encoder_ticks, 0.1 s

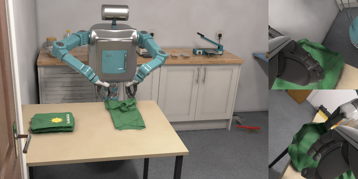R joints 92 41 -108 89 126 -39 -63, 499 -117 50, 0 11 -99, 7 99 11, 27, tips 14 25 124, 22 68 126, 4 67 125. L joints 80 18 -79 62 103 -79 -78, 526 68 56, 4 9 -99, 45 89 10, 0, tips 14 -39 125, 23 -48 125, 6 -49 126. Torso joints 276. Base. Camera 2483 -382 856, -91 22 -35, 21 98 5
3099,2518,822,3059,3486,1606,1335,27,14,25,124,22,68,126,4,67,125,2962,2250,1151,2754,3214,1151,1164,0,14,-39,125,23,-48,125,6,-49,126,276,0,0,2048

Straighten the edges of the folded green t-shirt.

3102,2526,810,3081,3470,1640,1365,32,15,23,124,22,70,125,4,69,125,2962,2250,1151,2754,3214,1151,1164,0,17,-63,115,19,-34,118,5,-40,122,276,0,0,2048
